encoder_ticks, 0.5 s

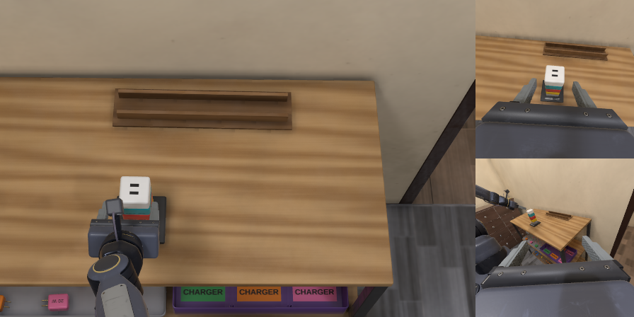R joints 46 -7 -1 136 58 79 46, 306 -199 1061, 48 84 -25, 84 -52 -12, 110. L joints 121 13 71 117 62 14 71, 385 533 971, 75 17 -64, 21 -98 -1, 73. Torso joints 488. Base. Camera -64 293 2265, 41 6 -91, 22 -98 4
2571,1973,2040,3596,2707,2943,2573,110,3423,2200,2854,3377,2748,2209,2859,73,488,0,0,2048

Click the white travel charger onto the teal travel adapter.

2571,1973,2040,3596,2706,2943,2573,110,3505,2112,2870,3385,2805,2310,2836,73,488,0,0,2048
